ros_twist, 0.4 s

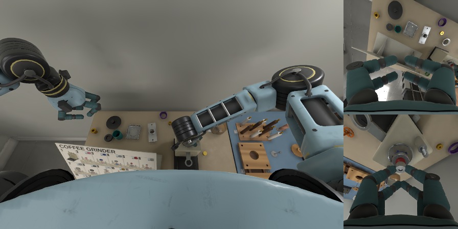R 312 -94 946, 23 -25 -94, 73 68 0, 14, tips 18 -15 130, 19 15 131, -19 5 127, -19 -4 127. L 333 299 1127, 0 0 -100, 34 -94 0, 11, tips 19 14 109, 19 -13 109, -19 -13 109, -19 13 109. Base. Head 0 62. Camera 117 0 1524, 47 0 -88, 0 -100 0

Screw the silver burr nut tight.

right_twist: {linear: {x: -0.031, y: -0.002, z: 0.002}, angular: {x: -0.12, y: -0.03, z: -2.14}}
right_gripper: {position: 0.000}
right_thumb: {thumb_x: 0.000, thumb_y: 0.000, thumb_z: 0.000}
right_index: {index_x: 0.000, index_y: 0.000, index_z: 0.000}
right_middle: {middle_x: 0.000, middle_y: 0.000, middle_z: 0.000}
right_ring: {ring_x: 0.000, ring_y: 0.000, ring_z: 0.000}
left_twist: {linear: {x: 0.000, y: 0.001, z: 0.000}, angular: {x: 0.00, y: 0.00, z: 0.00}}
left_gripper: {position: 0.011}
left_thumb: {thumb_x: 0.000, thumb_y: 0.000, thumb_z: 0.000}
left_index: {index_x: 0.000, index_y: 0.000, index_z: 0.000}
left_middle: {middle_x: 0.000, middle_y: 0.000, middle_z: 0.000}
left_ring: {ring_x: 0.000, ring_y: 0.000, ring_z: 0.000}
cmd_vel: {linear: {x: 0.000, y: 0.000}, angular: {z: 0.000}}
head: {pan: 0.00, tilt: 0.00}
